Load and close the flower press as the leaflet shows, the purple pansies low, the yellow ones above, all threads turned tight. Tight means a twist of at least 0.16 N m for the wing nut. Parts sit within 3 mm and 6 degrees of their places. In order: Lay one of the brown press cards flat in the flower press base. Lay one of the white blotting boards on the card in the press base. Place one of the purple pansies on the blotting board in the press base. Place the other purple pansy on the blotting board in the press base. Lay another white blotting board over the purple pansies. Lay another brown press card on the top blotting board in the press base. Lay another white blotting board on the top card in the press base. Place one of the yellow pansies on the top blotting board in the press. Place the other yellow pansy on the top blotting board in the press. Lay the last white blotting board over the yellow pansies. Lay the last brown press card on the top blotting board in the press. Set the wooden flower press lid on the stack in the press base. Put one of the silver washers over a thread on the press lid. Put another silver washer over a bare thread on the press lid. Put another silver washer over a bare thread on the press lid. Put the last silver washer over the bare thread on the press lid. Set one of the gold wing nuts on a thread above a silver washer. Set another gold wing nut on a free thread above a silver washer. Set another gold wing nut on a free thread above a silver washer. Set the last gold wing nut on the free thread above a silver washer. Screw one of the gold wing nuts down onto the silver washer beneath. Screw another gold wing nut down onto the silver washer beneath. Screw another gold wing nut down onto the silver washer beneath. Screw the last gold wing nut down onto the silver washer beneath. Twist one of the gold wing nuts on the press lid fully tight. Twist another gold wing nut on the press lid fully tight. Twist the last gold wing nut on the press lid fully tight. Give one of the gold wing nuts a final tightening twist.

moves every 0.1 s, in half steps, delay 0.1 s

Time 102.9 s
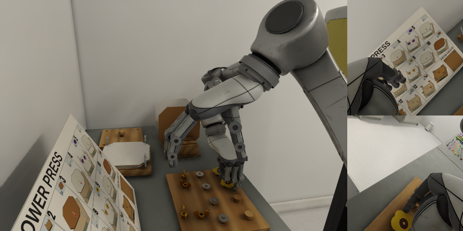C519 R546606396500600500542500409026t514521634i516581636m507547580r489543571e551548503 L517550339500600500600500504104t509510633i525388635m506387635r489387631e573555279

Rt500504499i500496499m500500498r500500498
R502496502t500504499m500500496r500500497
R502482502t500506499i500494499r500500497
R496464502t500505499m500500497r500501497
R471452510500502500500t500505500m500500497
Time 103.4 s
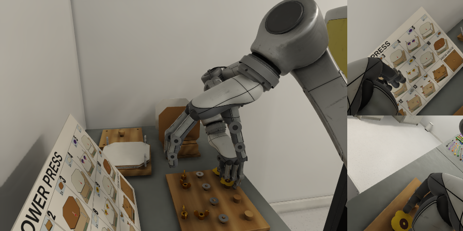C519 R545602397500600499542500409025t514522634i516580635m507547576r489544567e551546503 L517550339500600500600500504104t509510633i525388635m506387635r489387631e573555279

R441448520500504500500t500505500r500501498
R418450530500506500500
R406452533500508500500
R400458535500508500500
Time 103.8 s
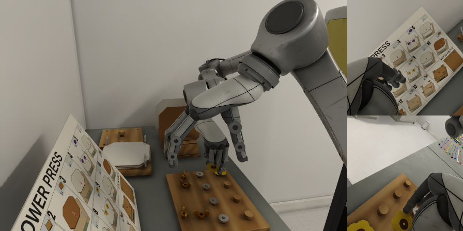C519 R529592402500600499538499408026t514521634i516580635m507547574r489545565e547535506 L517550339500600500600500504104t509510633i525388635m506387635r489387631e573555279

R398464535502508500500
R396472535502508500500
R396478535500508502500
R396486537500508502500
